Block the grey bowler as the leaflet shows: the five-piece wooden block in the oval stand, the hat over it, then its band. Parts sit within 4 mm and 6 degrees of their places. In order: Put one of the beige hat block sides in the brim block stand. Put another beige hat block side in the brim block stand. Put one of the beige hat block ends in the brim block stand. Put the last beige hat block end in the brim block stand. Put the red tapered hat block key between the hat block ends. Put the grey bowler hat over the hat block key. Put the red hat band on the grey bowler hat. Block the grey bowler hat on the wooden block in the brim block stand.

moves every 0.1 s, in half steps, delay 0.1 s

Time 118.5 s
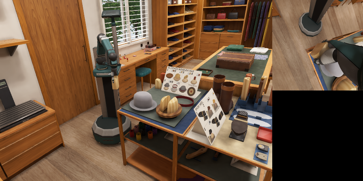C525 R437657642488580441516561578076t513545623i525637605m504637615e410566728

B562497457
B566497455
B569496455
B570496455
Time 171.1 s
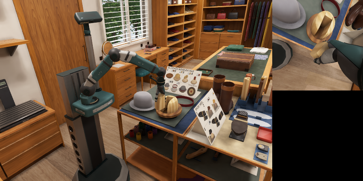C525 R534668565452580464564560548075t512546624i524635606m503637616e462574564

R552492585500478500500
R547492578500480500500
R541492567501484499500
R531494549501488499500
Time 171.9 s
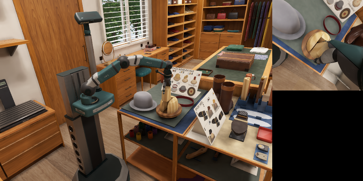C525 R551666590461580454551561561075t512546624i524635606m503637616e474591576

hold
R501504501
R504510504
R503514503
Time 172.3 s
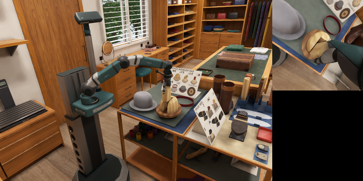C525 R551666590461580454552560561075t512546624i524635606m503637616e474591576

R500514500
R500512500
R500510500
R500506500
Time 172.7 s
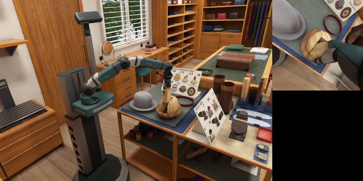C525 R551669590461580454552560561075t512546624i524635606m503637616e475593577

hold
hold
R500514500
R500532500
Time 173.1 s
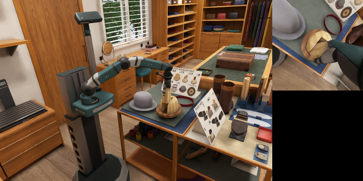C525 R552670590461580454552560561075t512546624i524635606m503637616e475593577

R501548499
R501556499
R500564500
R500568500
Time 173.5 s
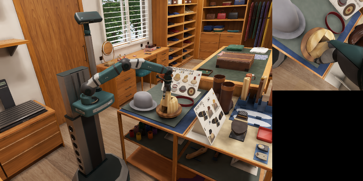C525 R552680590460580454551561561075t512546624i524635606m503637616e476596577

R500562500
R500550500
R500536500
R500530500
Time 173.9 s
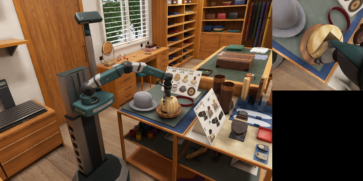C525 R552692590460579454551561561075t512546624i524635606m503637616e479602577

R500522497
R497516494
R497508494
hold
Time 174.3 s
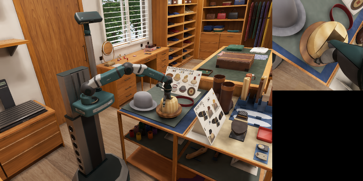C525 R552698590461580454552560561075t512546624i524635606m503637616e480604577

hold
Rt498492502i501503497m500506496
Rt498479503i502504496m500508494
Rt502479503m500509492
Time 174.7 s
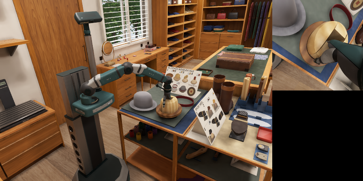C525 R551698590462580454552560561076t513545624i525636606m504638615e480603577

Rt506490502i502503497m500505496
Rt504493500m500499501
Rt501493499i500500499m500497503
Rt498494500
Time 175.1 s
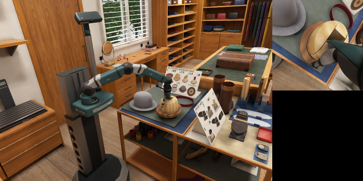C525 R551698590461580454552560561096t516528627i527640602m504646609e480604577

Rt499492500i499500500
Rt500493501m500499501
hold
Rt501495500
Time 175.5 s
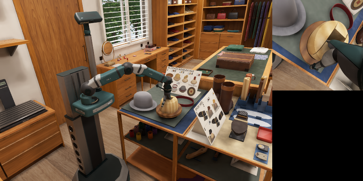C525 R551698590461580454552560561096t515519627i526640601m504643612e480604577

Rt500496499
R499498499
R501484501t501496500
R502464504t501496500
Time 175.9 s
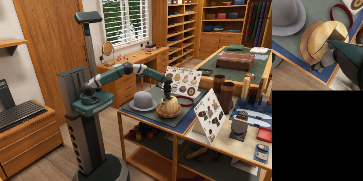C525 R551698590461580454552560561096t515513627i526640602m504642612e480604577

R500440503t501496500
R500420500t501497500
R500408500t501497500
R498406496t501497500
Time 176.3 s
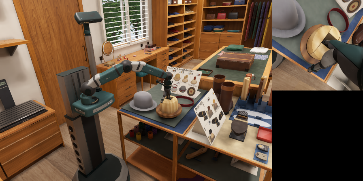C525 R552687590461580454552560561096t517509627i526640602m504642612e478598577

R490414482501508499500t500497500
R476432461501518496500t499497500
R463462435503532491500t498498500
R450490414503542489500t497498499
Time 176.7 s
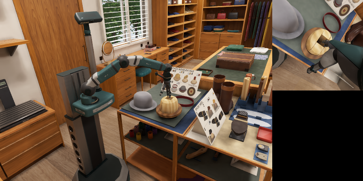C525 R549669586460581457557559558096t517506627i526640602m504642612e472587574

R444504405504544487500t497498499
R442504404504544487500t498497499
R444504405504546487500t501497500
R445506404504546484500t502497500
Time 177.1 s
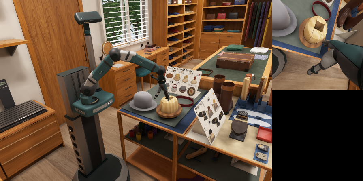C525 R538669568456586473577551537096t514503626i526640602m504642612e459572564

R444506402504544484500t501497500
R441504403502544486500t498497499
R441504403504544487500
R444506402502544486500t498497499
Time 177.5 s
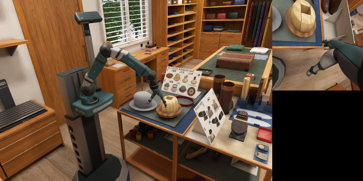C525 R525670549460591489591541510096t515500626i526640602m504642612e446562556

R442506401502544486500
R441506400502544486500t500497499
R441506400501544484500t500497499
R441506400501544484500
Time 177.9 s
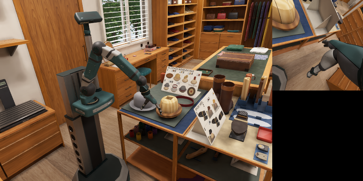C525 R515671532468595502593532483096t513497625i526640602m504642612e436558551

R439506401500542486500t501497500
R438506400498542484500t501497500
R436506398498544484500t499498500
R436506398498544484500t499501500
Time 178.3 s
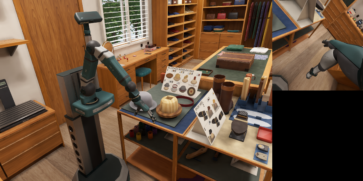C525 R501673510483598512584520450096t514494625i526640602m504642612e428555547

R438508400497542483500t499503500
R436508401495542485500t500502500
R435506400495542485500t500499500
R436506401495542485500t500497500
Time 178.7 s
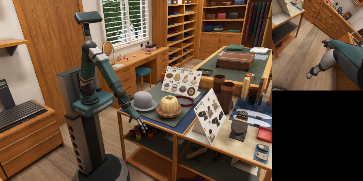C525 R489675490499599513565510425096t513495624i526640602m504642612e423555543

R441508408495538485500t499498500
R448508421495534487500t500501500
R460504440497524492500
R472502460497516494500t500503500
